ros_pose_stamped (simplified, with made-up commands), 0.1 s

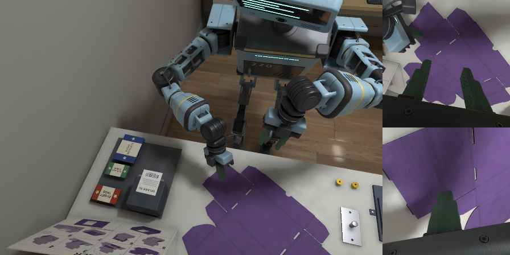R 650 -132 881, 43 24 -87, 49 74 45, 0. L 587 7 1079, 21 -22 -95, 3 98 -22, 44. Base. Camera 1036 -83 1812, -52 -20 -83, -24 97 -7
right_pose: {position: {x: 0.6499, y: -0.1320, z: 0.8806}, orientation: {x: 0.305, y: 0.917, z: 0.188, w: 0.174}}
right_gripper: {position: 0.0000}
left_pose: {position: {x: 0.5874, y: 0.0068, z: 1.0793}, orientation: {x: 0.001, y: 0.988, z: -0.110, w: 0.109}}
left_gripper: {position: 0.0437}
base: {forward: 0.0000, left: 0.0000, turn_left: 0.000}

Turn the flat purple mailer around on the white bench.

right_pose: {position: {x: 0.6501, y: -0.1321, z: 0.8671}, orientation: {x: 0.305, y: 0.917, z: 0.187, w: 0.175}}
left_pose: {position: {x: 0.6290, y: 0.0200, z: 1.0460}, orientation: {x: 0.001, y: 0.981, z: -0.140, w: 0.137}}
left_gripper: {position: 0.0318}
